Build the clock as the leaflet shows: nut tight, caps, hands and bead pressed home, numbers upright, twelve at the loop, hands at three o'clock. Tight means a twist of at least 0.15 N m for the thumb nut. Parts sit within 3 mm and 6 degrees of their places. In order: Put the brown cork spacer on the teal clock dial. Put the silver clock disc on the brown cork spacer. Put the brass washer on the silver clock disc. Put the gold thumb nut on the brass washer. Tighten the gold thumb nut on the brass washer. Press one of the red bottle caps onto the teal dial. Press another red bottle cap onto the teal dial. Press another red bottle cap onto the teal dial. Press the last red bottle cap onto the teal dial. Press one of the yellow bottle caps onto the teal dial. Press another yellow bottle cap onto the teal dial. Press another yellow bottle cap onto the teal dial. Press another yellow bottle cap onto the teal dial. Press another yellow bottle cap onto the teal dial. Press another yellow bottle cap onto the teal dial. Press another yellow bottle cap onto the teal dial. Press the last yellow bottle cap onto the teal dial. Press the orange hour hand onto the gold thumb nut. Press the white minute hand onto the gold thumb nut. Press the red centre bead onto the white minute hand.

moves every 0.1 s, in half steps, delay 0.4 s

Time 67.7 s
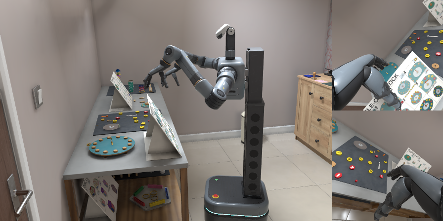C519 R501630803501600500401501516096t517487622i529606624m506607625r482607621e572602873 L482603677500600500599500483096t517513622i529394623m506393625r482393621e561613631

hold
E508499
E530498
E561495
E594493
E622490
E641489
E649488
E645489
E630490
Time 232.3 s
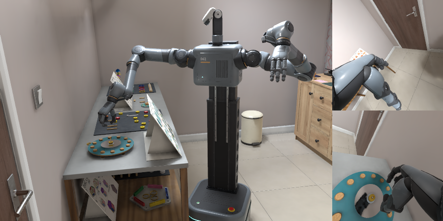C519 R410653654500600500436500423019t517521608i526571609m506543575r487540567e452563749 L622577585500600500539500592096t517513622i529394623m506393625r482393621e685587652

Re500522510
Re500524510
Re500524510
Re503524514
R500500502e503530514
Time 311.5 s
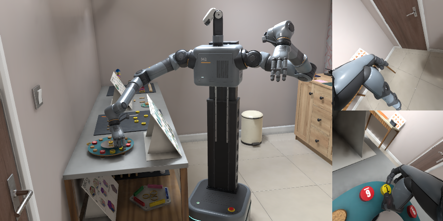C519 R430681634500600499533499406013t517525608i526565609m506545564r486542557e455600729 L623576586499600499539501592096t517513622i529394623m506393625r482393621e685587652

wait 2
R500530504t501510497i499489496
R500520502t500501500i500499500m500500501e498496500
R500510502t500499500i500501500
R500502502
R500500502t500498500
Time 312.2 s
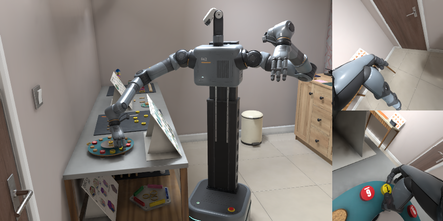C519 R430682634499600498533498406013t517526607i526566608m506545563r486542557e456601729 L623576586499600499539501592096t517513622i529394623m506393625r482393621e685587652

Rt500498500i500502500
Rt500495500i500505500
Rt500497500i500505500
Rt500497501i500504501m500499504r500499504
R500498500m500500506r500498506
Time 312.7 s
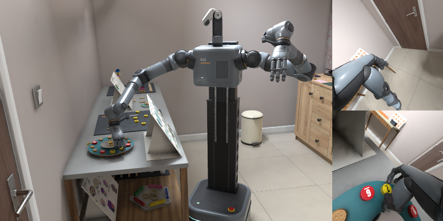C519 R430682635500600500533500406015t517525607i526567608m506545564r486542557e455599730 L622576585500600500538500592096t517513622i529394623m506393625r482393621e685587652

R500490500t501499501m500500506r500498507
R500478504t500498500i500503500m500500506r500499505
R495462528t500498500m500499505r500500504
R492448556t500498500
R488446585500498500500m500500502
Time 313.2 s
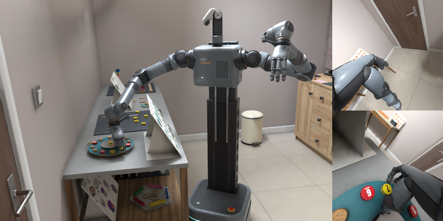C519 R430682635500600500533500406021t517520607i526572609m506544567r487541560e455599730 L622576585500600500538500592096t517513622i529394623m506393625r482393621e685587652

R487456605r500500501
R487476615502496498500
R489490621502496498500e507430566
R494500622
R495504622500498498500
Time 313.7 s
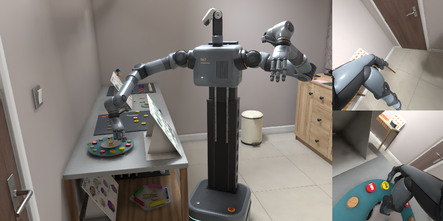C519 R428671646499600499534500406025t517518607i527575609m506544574r487540566e452589742 L622576585500600500539500592096t517513622i529394623m506393625r482393621e685587652

R500508626502496498500
R501506618502496500500
R502506586
R502504554
R502502536500498498500
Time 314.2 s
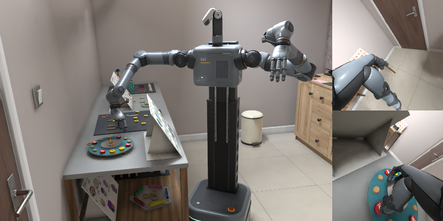C519 R425668681500600500536500407025t517518607i527575609m506544575r487540567e456567761 L622576585500600500539500592096t517513622i529394623m506393625r482393621e685587652

R502502536
R504504536e504486500
R504502536e506494510
R506502540e509500522
R506504552502498500500e514506537
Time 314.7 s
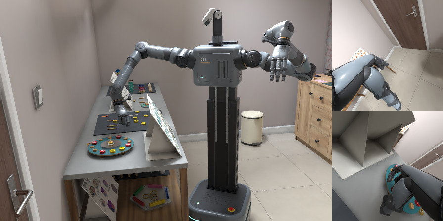C519 R426669698500600500538500407025t517518607i527575609m506544575r487540567e457558762 L622576585500600500538500592096t517513622i529394623m506393625r482393621e685587652

R509506562e523514559
R509506570e534530581
R512506582500498500500e550548600
R518510601e573564613
R525512615500498498500e587572608
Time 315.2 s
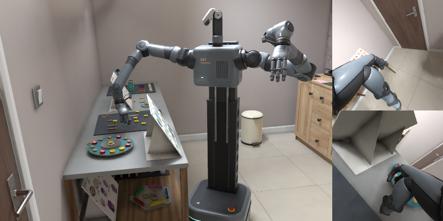C519 R427670710500600501539501408025t517518607i527575609m506544575r487540567e461558769 L622576585500600500538500592096t517513622i529394623m506393625r482393621e685587652

R527512621e594570590
R531514619502496500500e593566570
R535516617e591558554
R537516614e594562542
R539516614502498498500e593570528
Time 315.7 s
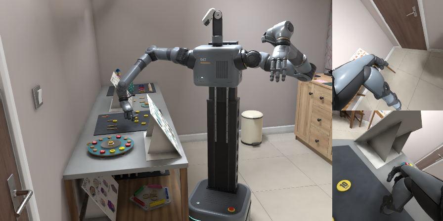C519 R431672732500600500540500408025t517518607i527575609m506544575r487540567e475570792 L622576585500600500539500592096t517513622i529394623m506393625r482393621e685587652

R541516612500496498500e589570514
R543516608e578562505
R540516596502496500500e564554497
R535516577e550548492
R526516555e532538489
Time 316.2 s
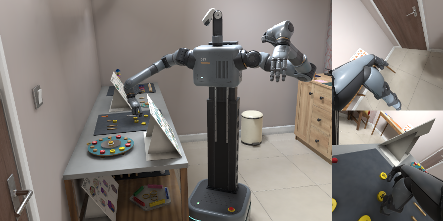C519 R441676767500600501543501409025t517518607i527575609m506544575r487540567e505591807 L622576585500600500538500592096t517513622i529394623m506393625r482393621e685587652

R515514533e516528489
R507510516e506516494
hold
R500500500
hold
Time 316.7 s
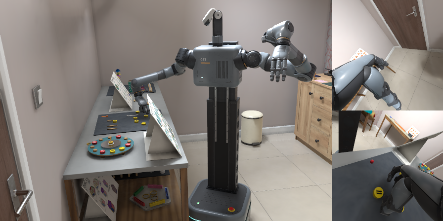C519 R450679788500600501544501410025t517518607i527575609m506544575r487540567e517601805 L622576585500600500538500592096t517513622i529394623m506393625r482393621e685587652

R500500500500500498500
hold
hold
hold
hold
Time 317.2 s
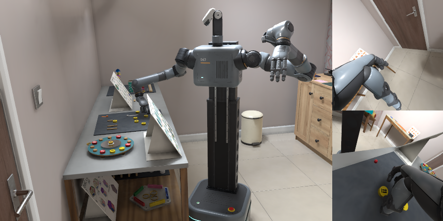C519 R451681790500600502544502410025t517518607i527575609m506544575r487540567e518603804 L622576585500600500538500592096t517513622i529394623m506393625r482393621e685587652

R500508498498498502500
R498518496496498502500t501503500i500497500e499522488
R498524498t501504500i500496499r500500499
R500522500t500502500i500498500r500499500
R500514500t500503500i500495500r500500501
Rt500503500r500500501
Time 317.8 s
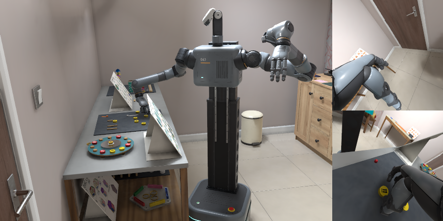C519 R450682790500600501545501411025t517518607i527575609m506544575r487540567e518604804 L622576585500600500538500592096t517513622i529394623m506393625r482393621e685587652

Rt500503500i500495500
Rt500503500i500495500
Rt500503500i500495500
Ri500495500
Rt500502499i500497499r500500499
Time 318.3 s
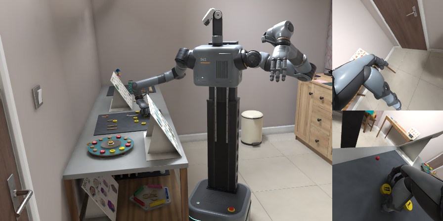C519 R450686790500600500545500411017t518522607i526569609m506544575r487540567e517607802 L622576585500600500539500592096t517513622i529394623m506393625r482393621e685587652

Ri500497498m500500499r500500498
R500496500t500504499i499496498m500500498r500500497
R498490496m500500497
R479478477t501504498i500494498
R458468452500502500500t501505498m500500498r500501498
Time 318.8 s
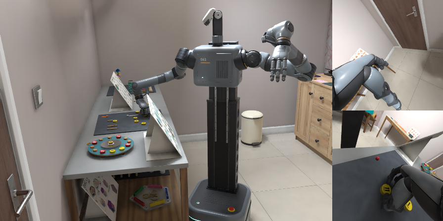C519 R450685790499600500545500411014t517524608i526565609m506544575r487540567e517607802 L622576585500600500539500592096t517513622i529394623m506393625r482393621e685587652

R439474429500504500500t501506498i499493497m500500498
R426484413500506500500
R424488407500508502500t501507497i499491496r500500499
R428490405500510502500
R432490403498510502500
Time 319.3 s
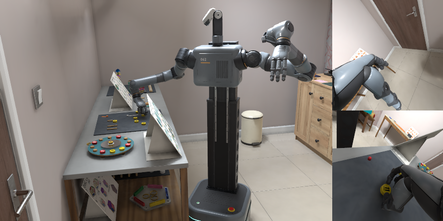C519 R442680780500600500544500410013t517525608i526565609m506544571r487541563e512607801 L622576585500600500539500592096t517513622i529394623m506393625r482393621e685587652

R434490401498512500500t501509497i499490496m500500498r500500499
R436490401500516502500i499489495
R437492397500518502500t502510496r500500498
R439492397500518502500i499488494m500500499
R443492396498520502500t502511495e452508454
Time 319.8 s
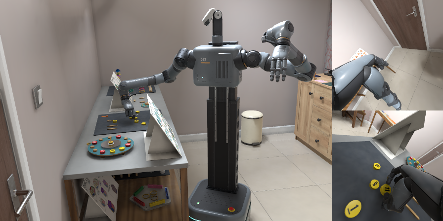C519 R423677755499600499536500407013t517525608i526565609m506544570r487541562e496612792 L622576585500600500538500592096t517513622i529394623m506393625r482393621e685587652

R447494394498524502500
R449496394500524502500t502513495i499486493m500500499r500501499
R451494392500526502500
R455494390498528502500t503514494i499485492m500500499
R459498390498530502500
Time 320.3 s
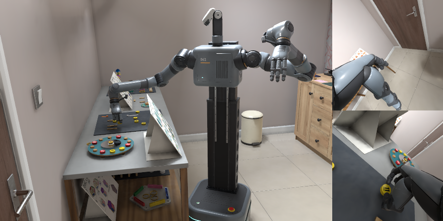C519 R409676730499600499520500402013t517525608i526565609m506544568r487541560e484615782 L622576585500600500538500592096t517513622i529394623m506393625r482393621e685587652

R463498396500530502500t503515493m500500499r500500499
R470500409500526502500t503516493i499484491
R479500427498522502500
R488502450498516502500t503517492i499483490m500500499
R493500470500510502500
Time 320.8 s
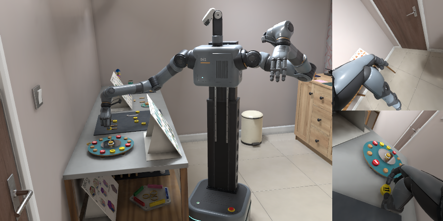C519 R396674698499600500492500400013t517525608i526565609m506544567r487542559e473618763 L622576585500600500538500592096t517513622i529394623m506393625r482393621e685587652

Rt503518492i498482490m500501498r500501499
R500500496
Rt504519491i499481489r500501498
hold
Re496496506
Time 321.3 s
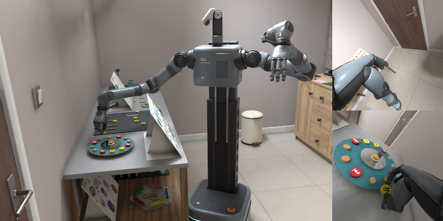C519 R392674685498600500479499402013t517525608i526565609m506544565r487542558e471619755 L622576585500600500538500592096t517513622i529394623m506393625r482393621e685587652

R500500502e485474521
Re473448533
R498498502e467432533
Re467430525
Re469428517
Re470428509
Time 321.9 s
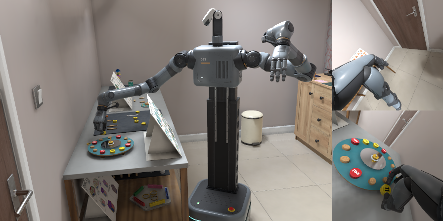C519 R392674685498600500480499402013t517525608i526565610m506545564r486543556e468614759 L622576585500600500538500592096t517513622i529394623m506393625r482393621e685587652

Re472430499
Re476432493
Re477438485
Re481444481
R498498500e483450477
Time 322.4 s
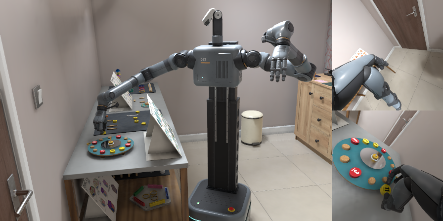C519 R392675685498600500479500402013t517525608i526565610m506545564r486543556e461599763 L622576585500600500539500592096t517513622i529394623m506393625r482393621e685587652

Re487460479
R500498500e491468482
R500498500
hold
hold
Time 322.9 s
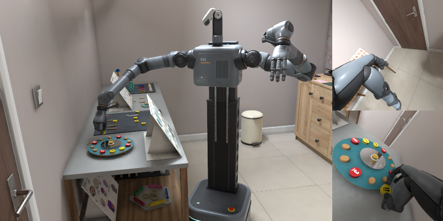C519 R392675685498600500479500402013t517525608i526565610m506545564r486543556e455583759 L622576585500600500538500592096t517513622i529394623m506393625r482393621e685587652

R498500490500504500500
R495500476500508500500
R488500452500516500500
R483502433498524500500
R480502417498528500500
